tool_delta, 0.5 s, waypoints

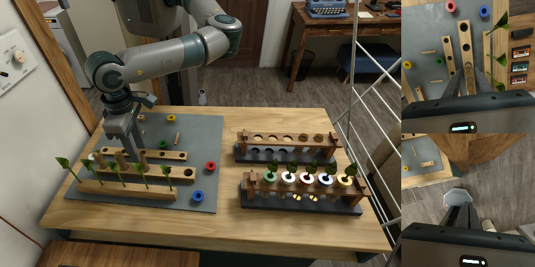R -533 226 945, 0 100 0, -90 0 43, 2. L -207 485 417, 0 100 0, -9 0 -100, 41. Base. Camera 1485, -4 71 70, 100 5 0

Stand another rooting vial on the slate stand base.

R500500500500500500504 L499501519 B500500500
